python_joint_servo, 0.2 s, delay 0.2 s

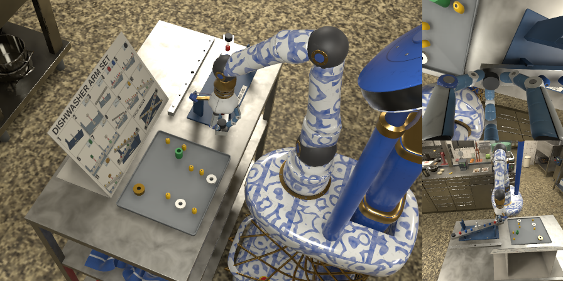R joints 63 6 52 132 -7 44 95, 363 -68 79, 0 0 -100, -19 -98 0, 30, tips 0 -25 145, 17 14 145, -22 6 146. Torso joints 524. Base. Camera 82 838 1360, 18 -53 -83, -93 -37 3
arm.servo_j([1.092, 0.111, 0.910, 2.304, -0.123, 0.772, 1.663])
arm.gripper.move(0.030)
arm.move_thumb(0.000, -0.025, 0.145)
arm.move_index(0.017, 0.014, 0.145)
arm.move_middle(-0.022, 0.006, 0.146)
torso.move(0.524)
base.move(0.000, 0.000, 0.000)

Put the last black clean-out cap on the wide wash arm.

arm.servo_j([1.210, 0.141, 1.047, 2.299, -0.168, 0.785, 0.821])
arm.gripper.move(0.025)
arm.move_thumb(0.000, -0.025, 0.146)
arm.move_middle(-0.013, 0.007, 0.144)
